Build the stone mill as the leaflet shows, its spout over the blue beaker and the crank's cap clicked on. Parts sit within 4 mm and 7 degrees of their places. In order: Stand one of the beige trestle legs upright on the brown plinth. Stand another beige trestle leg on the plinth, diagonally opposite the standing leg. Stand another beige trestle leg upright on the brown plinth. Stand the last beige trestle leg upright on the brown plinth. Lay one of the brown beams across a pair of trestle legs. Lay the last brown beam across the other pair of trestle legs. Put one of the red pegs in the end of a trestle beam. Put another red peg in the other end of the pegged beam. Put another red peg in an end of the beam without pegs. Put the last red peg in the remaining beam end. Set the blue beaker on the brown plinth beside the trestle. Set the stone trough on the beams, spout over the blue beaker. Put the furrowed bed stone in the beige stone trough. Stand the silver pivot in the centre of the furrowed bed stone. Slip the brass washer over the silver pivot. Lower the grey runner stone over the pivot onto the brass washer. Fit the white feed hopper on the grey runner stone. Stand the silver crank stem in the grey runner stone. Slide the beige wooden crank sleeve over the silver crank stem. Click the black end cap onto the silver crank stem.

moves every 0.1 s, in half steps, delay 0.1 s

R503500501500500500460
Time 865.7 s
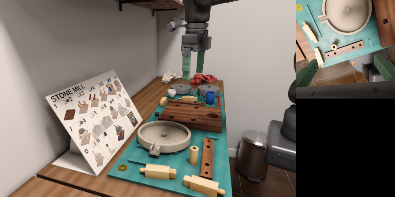C521 R533540401500600500555500584110e621454403

R503504492503500501460
R504512479505502502460
R507532465510506504500
R509556453518510506460
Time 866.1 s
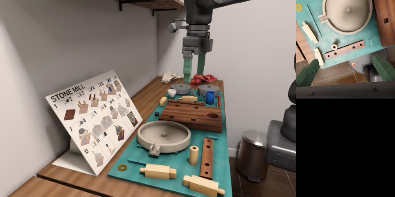C521 R533542398499600503556498583094e621454402

R508570447525512509460
R506574448529512512472
R507574449528510516500
R506570452528506521500
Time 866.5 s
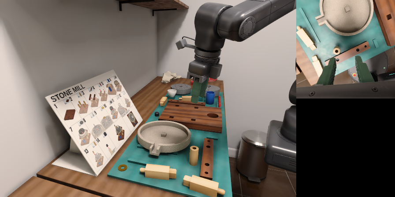C521 R534560385492596525564486575037e616457393

R504566453525502524500
R502564454522496528500
R502564452516490528500
R502566447510482528500
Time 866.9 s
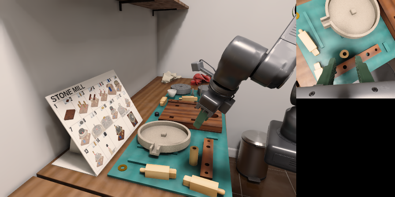C521 R535572376476588540566484574037e611460384

R500570444503476527500
R503574440496472521500
R504576438489470511500
R507576439486472504500
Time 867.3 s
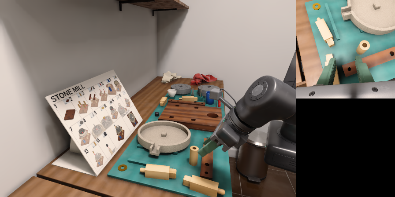C521 R535588362454582535553494584037e606465372

R506566452488480498500
R505548470493488499500
R503526486496494500500
R500508496
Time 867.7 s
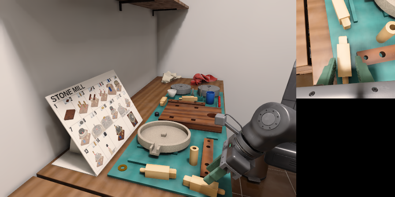C521 R536601353450583524542499591037e600471365

hold
hold
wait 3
R502498504
hold
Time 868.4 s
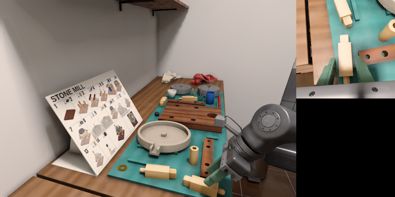C521 R536601352450584523541500591037e599472364

hold
R499500503
R498508501500502500500
R497518499499504498500
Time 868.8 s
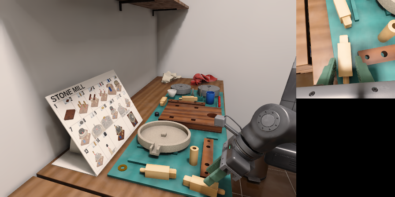C521 R536601353450584523542500591037e599472364

R499528498
R501534502
R502534504
R501530502
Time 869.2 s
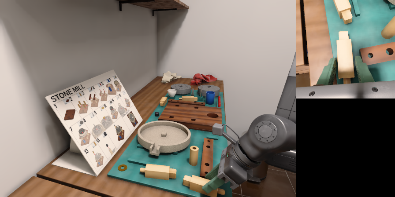C521 R536609353451584524543500590037e594477361

R501518502
hold
hold
R503498501498500501463
